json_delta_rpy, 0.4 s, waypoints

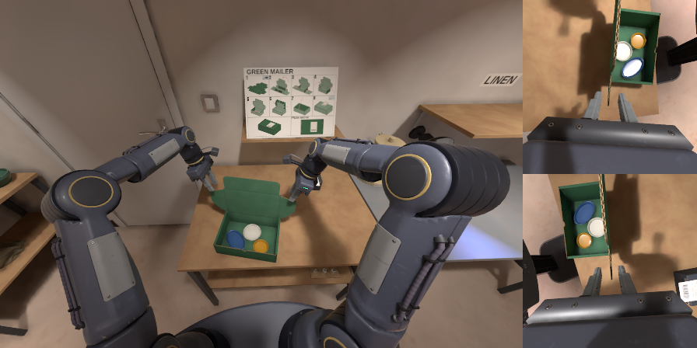R 480 -190 249, 7 30 -95, 96 -29 -2, 30. L 575 121 249, -11 -29 -95, -96 29 2, 30. Base. Camera 56 -11 768, 73 -10 -68, -13 -99 0

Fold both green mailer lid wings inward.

{"right": {"position": {"x": -0.5, "y": 0.3, "z": -18.5}, "rotation": {"roll": 0.0, "pitch": -0.2, "yaw": -0.7}, "grip": 0.15}, "left": {"position": {"x": -0.1, "y": 1.1, "z": -18.6}, "rotation": {"roll": 0.0, "pitch": 0.0, "yaw": -0.7}, "grip": 0.15}}
